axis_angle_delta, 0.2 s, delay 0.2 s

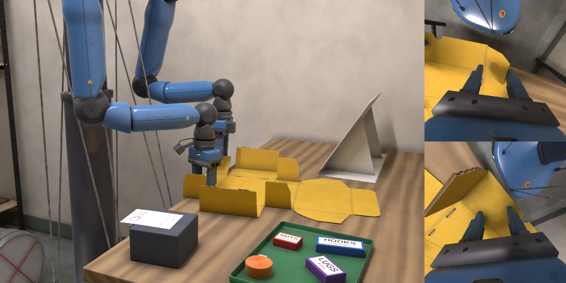R 317 -14 15, 0 0 -100, -93 38 0, 50. L 286 192 66, 1 -6 -100, -14 99 -6, 52. Base. Camera 851 -1165 454, -39 89 -23, 91 41 1

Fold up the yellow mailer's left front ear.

right position: 0.1 -0.1 -1.5; rotation: 0.93 -0.37 -0.08 0.2
left position: 0.8 -3.9 1.4; rotation: -0.99 -0.10 0.02 4.6; gripper: 5.0
base: 0.0 0.0 0.0
